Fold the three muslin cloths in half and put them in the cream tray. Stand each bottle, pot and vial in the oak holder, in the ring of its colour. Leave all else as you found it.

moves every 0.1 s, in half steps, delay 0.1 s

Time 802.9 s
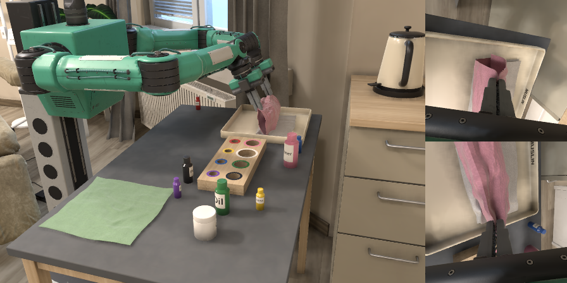C524 R532614566540591487587458473003e458562496 L548617616540591487586458472002e484574705

R483514504 L482512505
R481512503 L482510505
R481514503 L481512503
R482514505 L481512503
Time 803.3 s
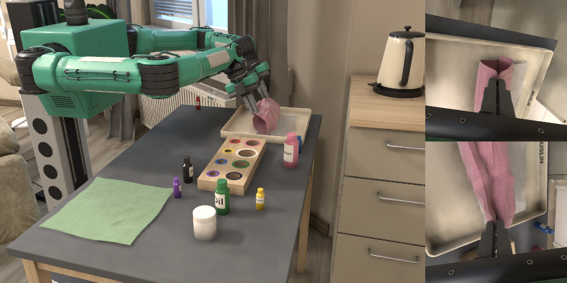C524 R529617567540591487587458473003e458564495 L545620617540591487586458472002e482575707

R482514505 L483512504
R483514504 L484512505
R483514504 L482512505
R482514505 L482512505
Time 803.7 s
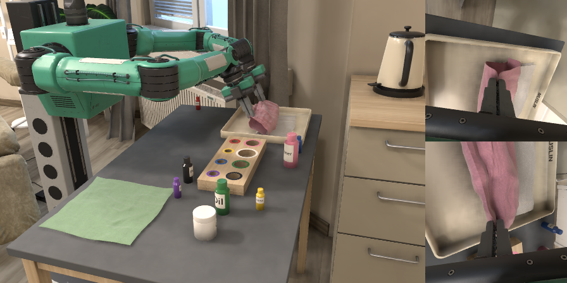C524 R526621568540591487587458473003e458565494 L542623618540591487586458472002e481576709

R482514505 L483512504
R483514504 L483512504
R483514504 L483512504
R483516504 L483512504
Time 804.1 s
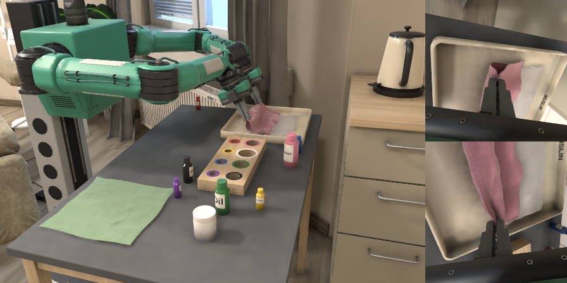C524 R523624569540591487587458473003e458567494 L538626619540591487586458472002e479577711

R482516505 L483512504
R482516505 L483512504
R482516502 L483512504e496498505
R484516501 L483512504
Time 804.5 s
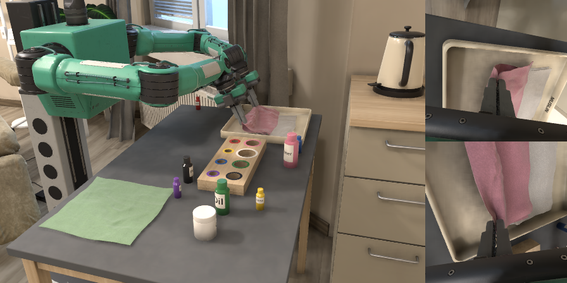C524 R519628571540591487587458473003e458569494 L535629620540591487586458472002e477578712

R483516504 L483512504
R483514504 L483514504
R486514504 L485510502
R489512502 L489508502
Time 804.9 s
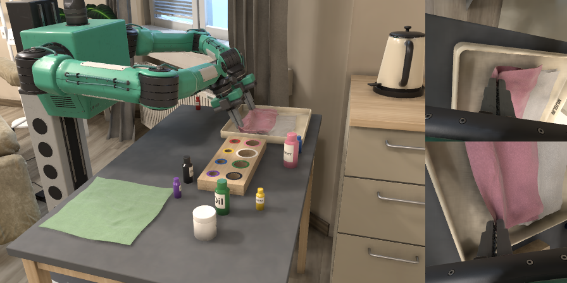C524 R516632571540591487587458473003e457571494 L532632621540591487586458472002e476578714

R489510502 L491506501
R491506501 L491506501
R493502500
R494500499 L496500500
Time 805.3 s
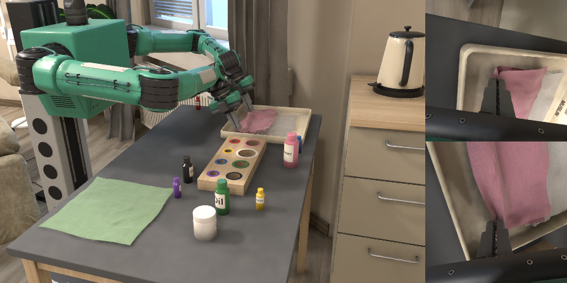C524 R515634572540591487587458473003e457573494 L531634621540591487586458472002e475579715

hold
R499500498
hold
hold
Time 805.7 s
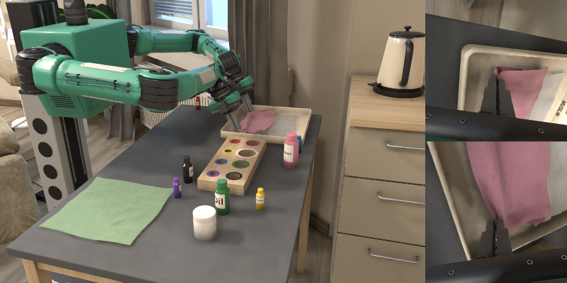C524 R515634572540591487587458473003e457573494 L531634621540591487586458472002e475579715

L497498499500500500510
R497498499502500499506 L496500498499500498507
R496498500 L494500499
R494498499500502500507 L493500500500500500507
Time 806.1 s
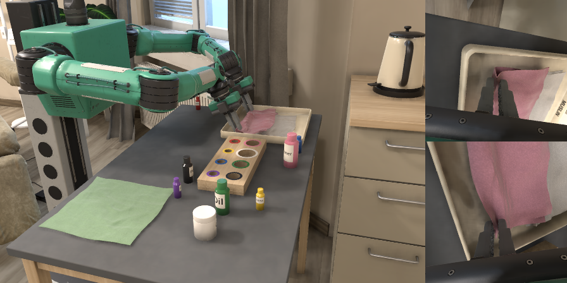C524 R515635572540591488587458473008e457573494 L530635621540591487586457473008e475579715

R493498500
R494498502502500499505 L494498502500500500512
R494498502 L494496502
R493496500500500500504 L493496500500500500504
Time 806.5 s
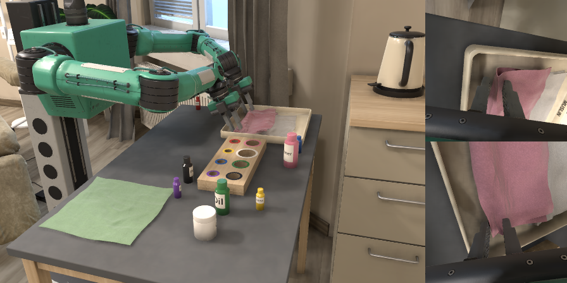C524 R514635572540591488586458472020e457573493 L529635622540591487586458473020e474579715

R491494501 L493494500
R491492501 L491492501
R489488502 L489486502
R489482502 L488482503
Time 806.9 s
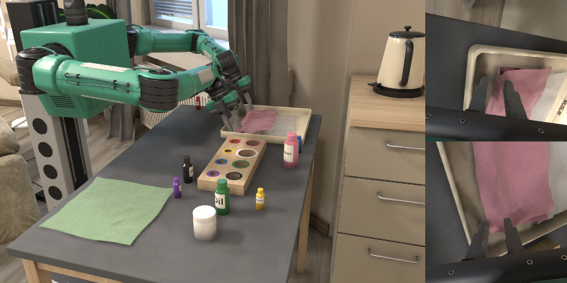C524 R512634573540591487586458472024e457573493 L528634622540591487586458473024e474579716

R488476503501500502500 L487476501501500502500
R487472501501500502506 L487472501501500502506
R486472500500500504500 L487470501502500503500
R484470501503500508505 L482468502503500508505
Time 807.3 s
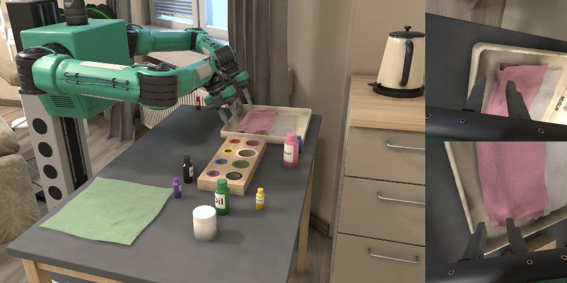C524 R510629573539591488587459472030e457571493 L526629623539591487587459472030e473577717

R481466500504500510500 L478466500504500510500
R477464498504500510506 L477464498504500510506
R473462496504500510500 L476460496504500510500
R472460494503500512506 L472460494503500512506
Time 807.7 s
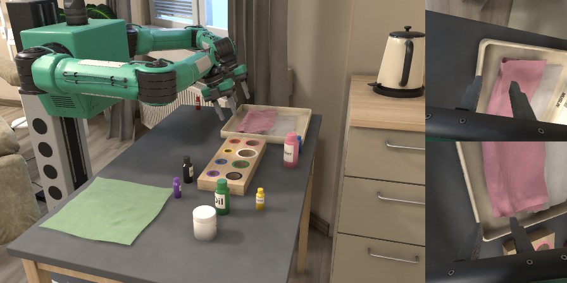C524 R506622573533594490589466471041e457568492 L522622623533594489589465472042e474575717

R471456492503500512500 L471456492503500512500
R471454492504500510503 L471454492505500511500
R476462492503500508500 L476462492504500507500
R482474495502500506500 L482472495503500505500
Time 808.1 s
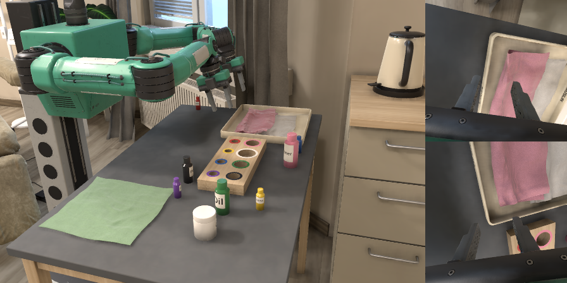C524 R501613572526596493592473471050e456564489 L516613622525596492592474471048e476572715

R489486498 L489486498
L494494499499500503503e502492499
L497498499500500500500
hold
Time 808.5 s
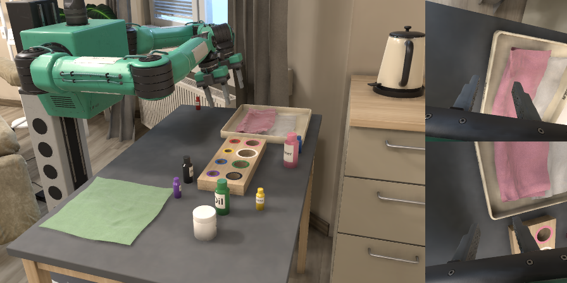C524 R499611572523597493592476471050e455562488 L515611621523597492593476471051e477570714

hold
hold
B500496500
B500485500
B500470500
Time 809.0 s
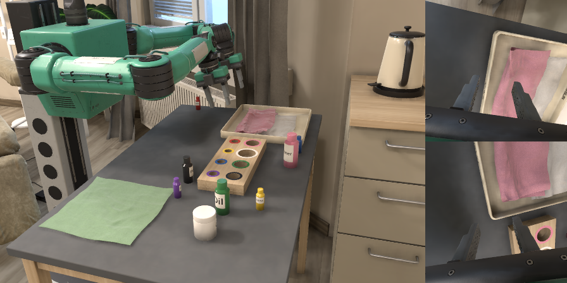C524 R499611571523597493592476471050e455562487 L515611621523597493592475471051e477570713

B500456500
B500447500
B500442500
B500443500
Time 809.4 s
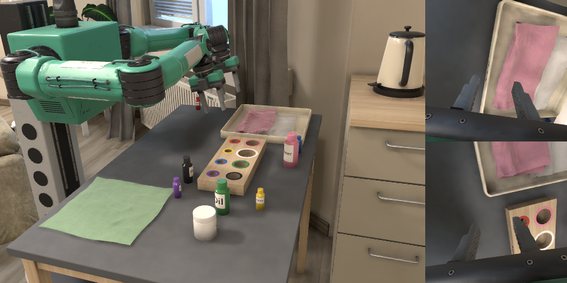C524 R494611555523597493592476471050e450562471 L509611604524597493592475471051e472569697

B500450501
R499498503 B500461500
B500475500
B500490500
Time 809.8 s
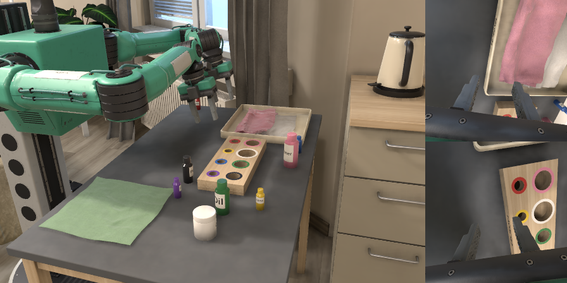C524 R487611534523597493592476471050e444562451 L503611584524597493592475471051e465570677

hold
hold
hold
hold
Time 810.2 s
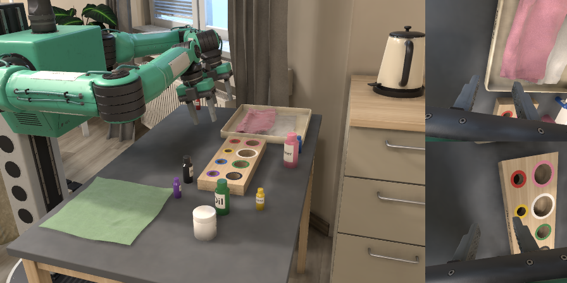C524 R487611533523597493592476471050e443562449 L502611583523597493592475471051e464570675

hold
hold
hold
R495498496 L495498496
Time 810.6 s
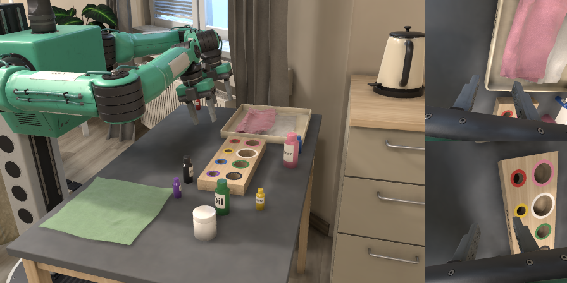C524 R487611532523597493592476471050e443562449 L502611582524597493592475471051e465570675

R489498490 L489496490
R483496485501500502500 L482496483501500502500
R477496479 L476496477
R469496470502500503500 L470496472502500503500
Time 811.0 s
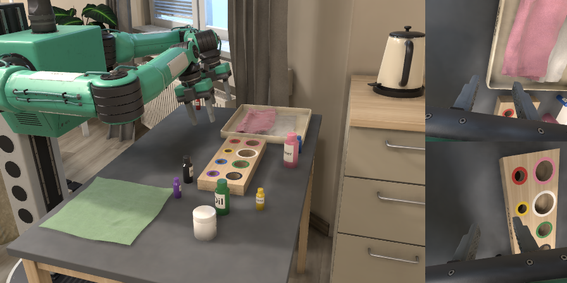C524 R485611531523597493593476471050e442562447 L501611580523597493593476471051e466570673

R462496463500500504500 L463494464500500504500
R455494455502500506500 L454494454502500506500
R448494448502500506503 L447494446502500506500
R440494439502500506500 L440494439503500508500
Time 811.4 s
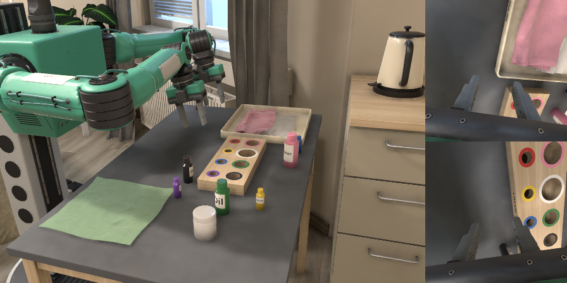C524 R478610524520598494593479471050e438563439 L493610573520598494593479471051e470570667

R435494432503500508500 L435494432503500508503
R433494429504500510500 L431494425503500508500e545496417
R433496424502500511500 L432496423503500508500e543490407
R433498421501502509500 L432496420503500508500
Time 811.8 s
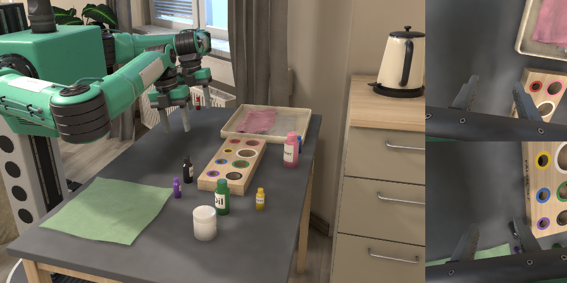C524 R465609510515599496594485470053e427564424 L480609559515599495594485470054e479570652

R435498420501502509500 L437496419504500510500
R440498420503500508500 L439496418502500511500
R443498418503500508500 L440498417501502509500
R445498417502500506500 L442500416
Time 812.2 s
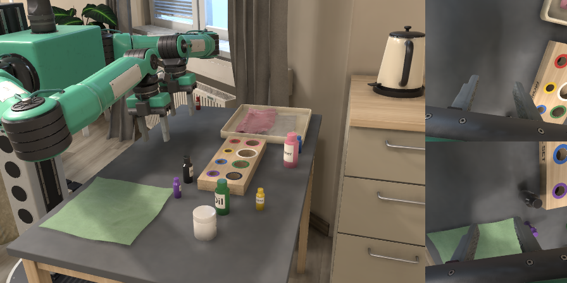C524 R451609493509600498595491470053e411565409 L467609542508600498595491470054e487569631

R445500417500500504500 L445500414500500504500
R445502417500500504500 L446500416
R447502417500500504500e391496455 L446502416501500502500
R449502416 L446502416499500503500
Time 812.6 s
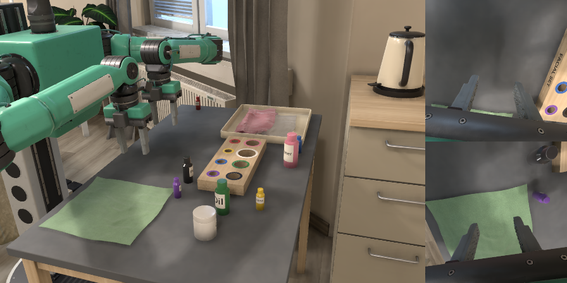C524 R440609475506600499595494470053e389566397 L455609523505600499595495470054e489569608

R449502416499500503500 L448502415499500503500
R452502417499500506500 L452504417499500503500
R454504420 L453504419499500503500e477494408
R458504427499500503500 L458506427499500503500
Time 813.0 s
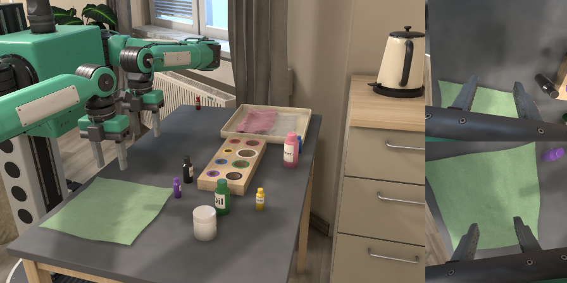C524 R429610456503600500595497470053e364566390 L444610504503600500595497470054e486569585

R463504434499500503500 L464504435499500503500
R469502444 L469504444
R475502454 L474502452
R481502462501500502500 L481502462498500501500
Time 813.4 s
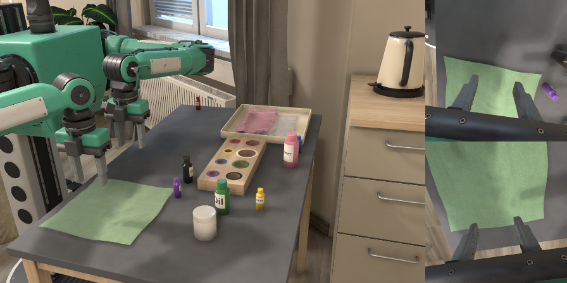C524 R421611442501600500595499470053e345566390 L437611489501600500595499470054e481569569

R483502470 L485502472499500503500
R490500480 L488500481
R495498492498500501500 L494498490
R496498498 L498498497
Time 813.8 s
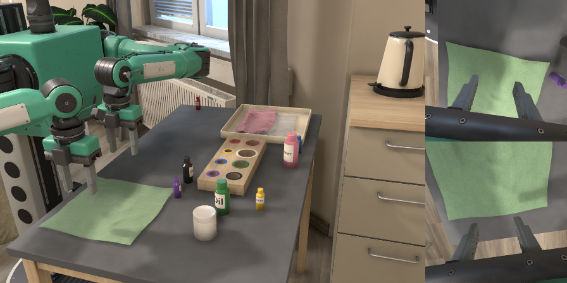C524 R418612435500600501595500470053e337566391 L433612482500600500595500470054e478569563

R498498501 L498500501
hold
hold
hold
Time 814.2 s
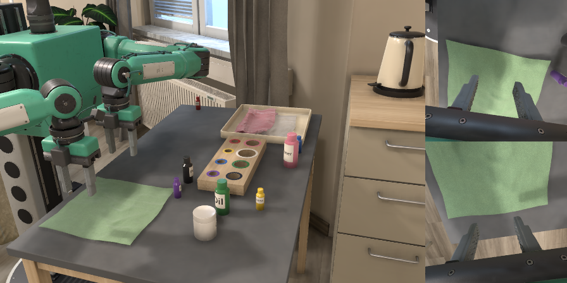C524 R418612434500600500595500470053e336566391 L433612482500600500595500470054e478569562

hold
R500498504
R500498507 L499498506
hold
L500498504
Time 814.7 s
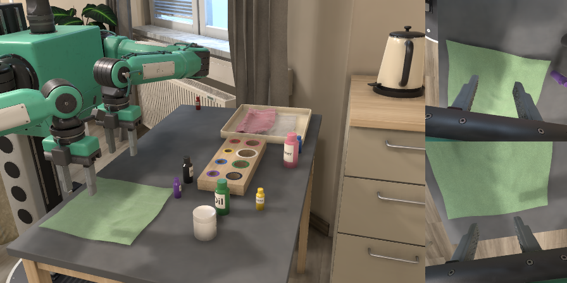C524 R418612435500600500595500470053e337566390 L433612482500600500595500470054e478569562

hold
hold
R498502501 L499504503
R498510501 L499510503
R497522499500502500500 L502522503500502500500
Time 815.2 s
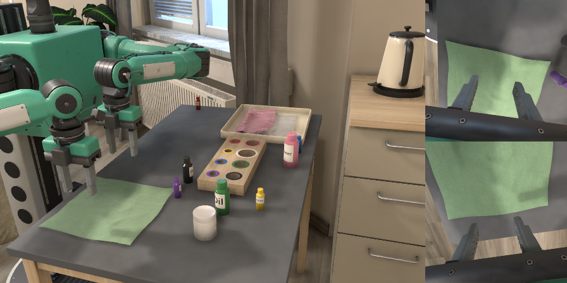C524 R418613434500600500595500470053e337566391 L433613482500600500595500470054e478570563

R496530498 L503532505
R496536498499502498500 L503540505499502498500
R497540499499502498500 L505542504499502498500
R497542499 L503542505500502500500
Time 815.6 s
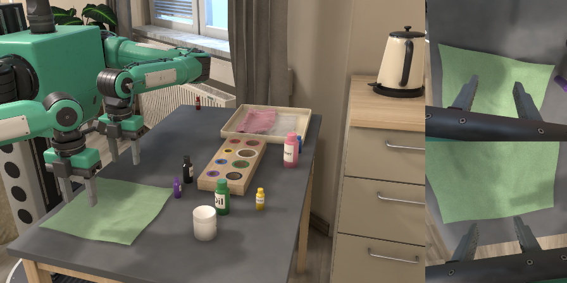C524 R418620434500600500595500468053e335567391 L434620483500600500595500468054e478573564

R499542498500502500500 L502542503500502500500
R498542501 L499544503
R498540501 L499542503
R499538503 L499540503
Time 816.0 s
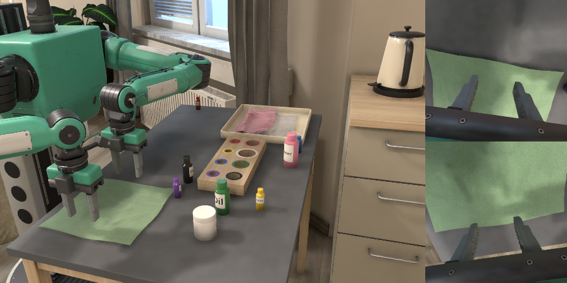C524 R418630433500600500594500467053e335568391 L435630483500600500594500467054e478578565

R499534503 L499536503
R498526504 L498526501
R498514501 L498514501
R498504501 L498506501
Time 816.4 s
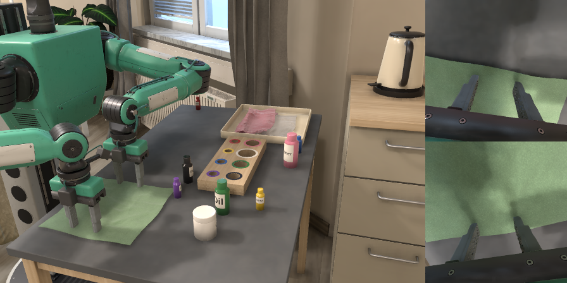C524 R418636433500600500594500467053e336569391 L435637483500600500594500467054e478583565

hold
R499498503 L499498503
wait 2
R498500501 L499500503
R498502501 L499504503
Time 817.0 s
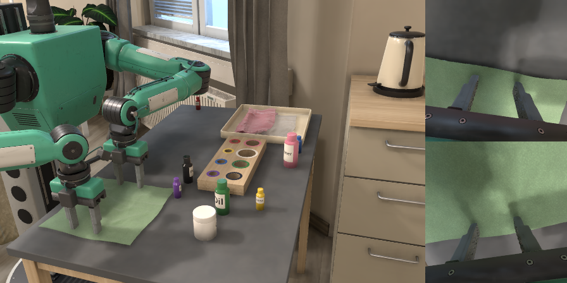C524 R418637433500600500594500467053e336569391 L435638483500600500594500467054e478583565

R499504503 L498506504
R499504503 L497504502
R499504503 L498504501
R498504501 L498504501
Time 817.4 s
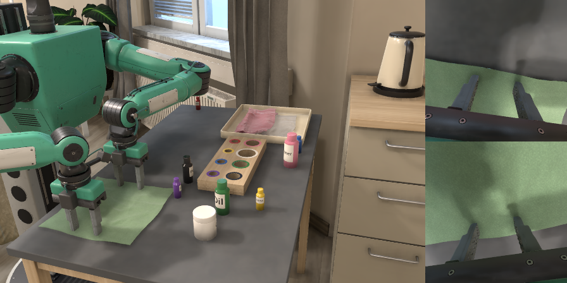C524 R418638433500600500594500467053e336570391 L435639483500600500594500467054e477584565

L499506503
R499504503 L499506503
L499506503
hold
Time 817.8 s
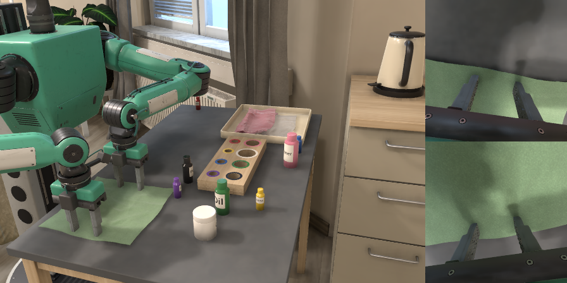C524 R418639433500600500594500467053e336570391 L435639483501600500594499467054e477584565

hold
hold
R498502501 L499504503
hold
hold
hold
R499504503
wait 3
R498502501
R498502501500500500495 L499506503500500500495
hold
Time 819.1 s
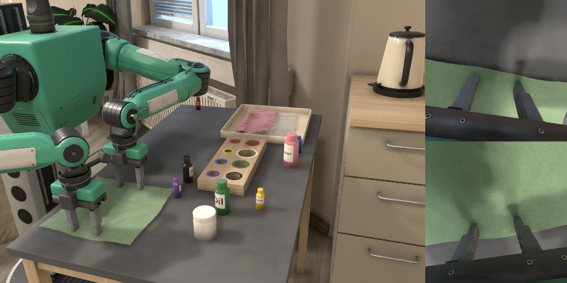C524 R418639433500600500594500467053e336570391 L435639483501600500594499467054e477584565

R499504503 L499504503
hold
R499504503500500500494 L499504503500500500494
hold
R498502501
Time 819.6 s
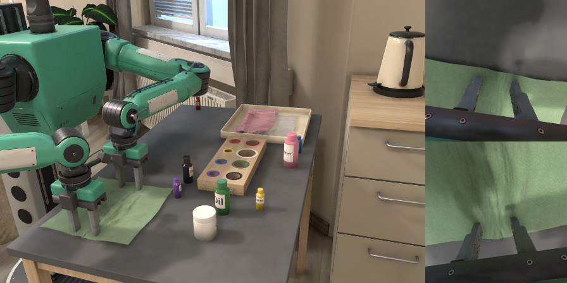C524 R418639433500600500594500467044e337570391 L435639483501600500594499467044e477584565

hold
R499504503500500500494 L499506503500500500493
hold
L499504503
hold
R499502503502500499493 L499504503500500500494
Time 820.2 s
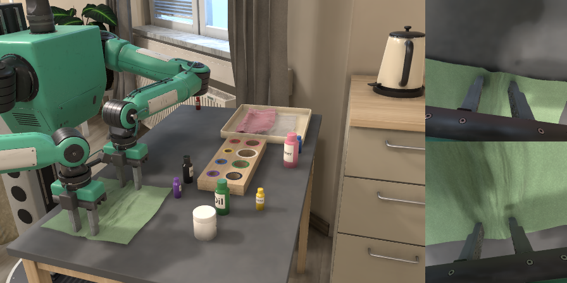C524 R418639433500600500594500467039e337570391 L435639483501600500594499467038e477584565

hold
R498504501500500500500
L499506503
R498504501500500500494 L499506503500500500494
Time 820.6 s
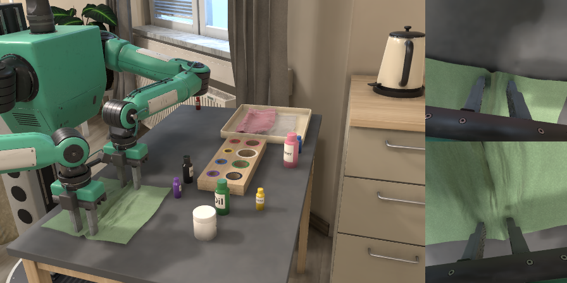C524 R418639433500600500594500467032e336570391 L435639483501600500594499467033e477584565

L499504503
hold
hold
R499502503500500500493 L499506503500500500493
hold
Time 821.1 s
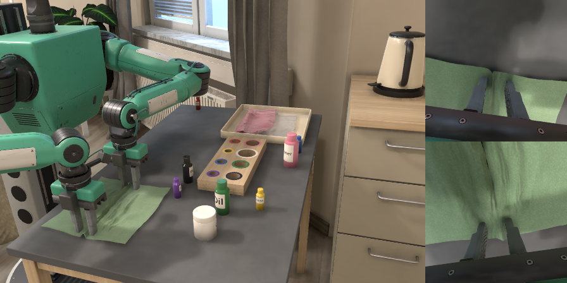C524 R418639433500600500594500467022e336570391 L435639483501600500594499467022e477584565

R498504501 L499504503
hold
R498504501500500500494 L499504503500500500494
hold
hold
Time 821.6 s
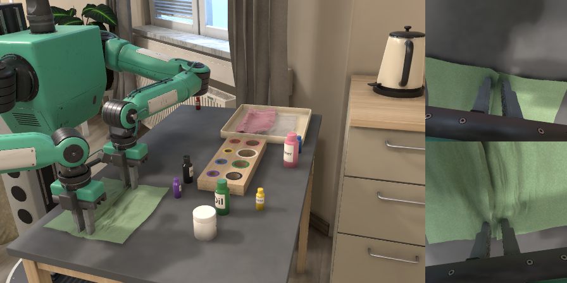C524 R417639433500600500594500467016e336570391 L435639483501600500594499467017e477584565

L499506503
R498504501500500500492 L499506503500500500492
hold
R500504500500500500497 L503504501
hold
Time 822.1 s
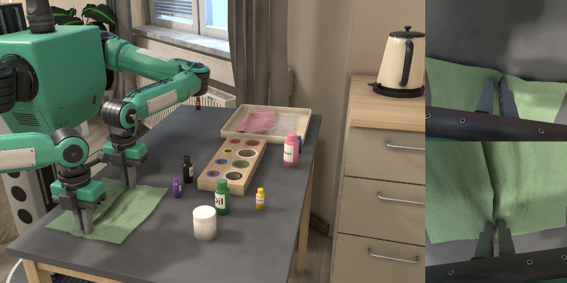C524 R417639433500600500595500467008e336570391 L434639483501600500594500467009e477585565

hold
L504506502
hold
hold
L503504501
hold
hold
hold
L504506502
hold
hold
L504504502
hold
hold
hold
L503506501
hold
hold
L504504502
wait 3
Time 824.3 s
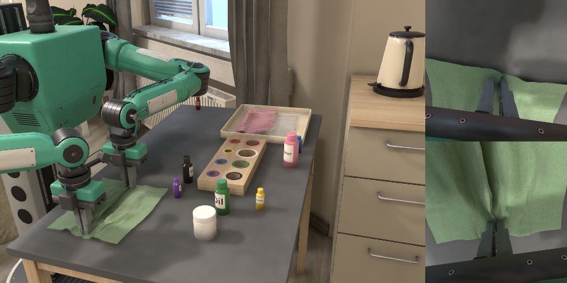C524 R417639433500600501595500467003e336570391 L434639483500600500594500467009e477585565

L504506502
hold
hold
hold
L504504502
hold
hold
hold
L504506502
hold
hold
hold
L504504502
hold
hold
L504506502
hold
hold
L504504502
hold
hold
L504506502
hold
hold
L504504502
hold
hold
L504506502
hold
hold
L504504502
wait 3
R500502500
R500500500 L504502502
R500498500 L504498502
R498492501 L501494502500500500495
R499488503 L499488503
